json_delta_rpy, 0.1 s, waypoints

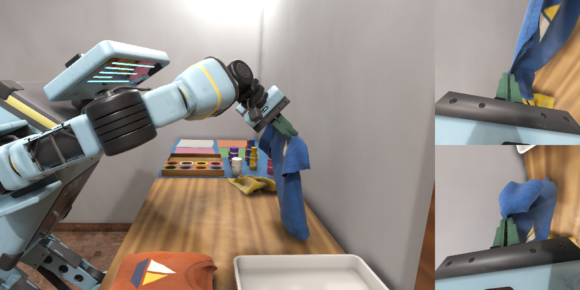R 733 -140 323, 75 12 -65, -66 14 -74, 3. L 737 129 320, 76 -12 -64, -66 -13 -74, 2. Base. Camera 513 -883 455, 4 98 -22, 100 -3 2

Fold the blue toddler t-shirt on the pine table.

{"right": {"position": {"x": -20.0, "y": 0.6, "z": -30.0}, "rotation": {"roll": -0.2, "pitch": 1.6, "yaw": -0.2}, "grip": 0.00}, "left": {"position": {"x": -20.0, "y": 0.6, "z": -30.0}, "rotation": {"roll": 0.1, "pitch": 1.6, "yaw": 0.3}, "grip": 0.00}, "base": {"forward": 0.1, "left": -0.8, "turn_left": 0.0}}
